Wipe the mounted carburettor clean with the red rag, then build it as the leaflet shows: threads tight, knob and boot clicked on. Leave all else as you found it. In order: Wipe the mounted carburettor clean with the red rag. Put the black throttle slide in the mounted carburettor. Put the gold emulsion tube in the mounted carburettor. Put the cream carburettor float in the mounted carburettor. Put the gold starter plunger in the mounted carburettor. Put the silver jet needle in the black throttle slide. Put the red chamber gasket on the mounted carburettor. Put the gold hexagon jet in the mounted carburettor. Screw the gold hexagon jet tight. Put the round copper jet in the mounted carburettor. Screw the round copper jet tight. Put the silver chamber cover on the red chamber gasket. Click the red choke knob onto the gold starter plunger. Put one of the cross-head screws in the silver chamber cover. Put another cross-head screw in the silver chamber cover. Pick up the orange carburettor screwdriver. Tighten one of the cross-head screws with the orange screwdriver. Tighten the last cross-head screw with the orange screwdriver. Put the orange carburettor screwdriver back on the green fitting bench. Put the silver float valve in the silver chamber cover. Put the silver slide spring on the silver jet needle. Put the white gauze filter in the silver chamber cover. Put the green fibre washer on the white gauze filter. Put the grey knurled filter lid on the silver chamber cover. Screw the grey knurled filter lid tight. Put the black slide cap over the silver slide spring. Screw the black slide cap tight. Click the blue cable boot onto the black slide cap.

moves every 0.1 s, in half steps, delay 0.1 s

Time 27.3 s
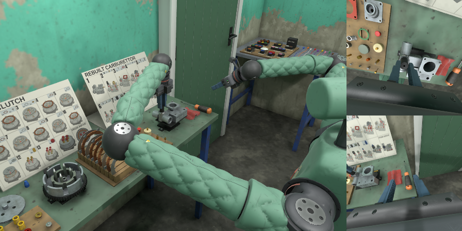C531 R557655579438562548561500579048e710628591 L490668545500600500561500579021e466629422

L501506496
L501508496
L500508498
L500508498
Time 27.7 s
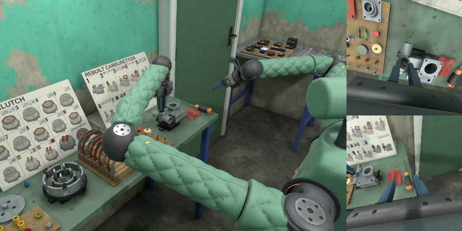C531 R557655579438562548561500579048e710628591 L490671545500600500561500579021e465630422

L502508498
L501508496
L501504496
L500500498
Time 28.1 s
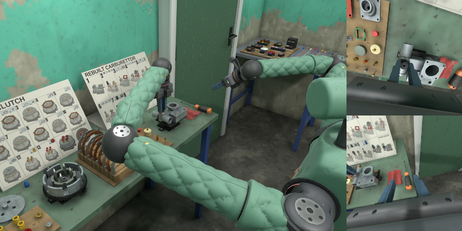C531 R556655579438562548561500579048e710628591 L490673545500600500561500579021e465631421

hold
hold
L501496496500500502510
L501496496500500502508
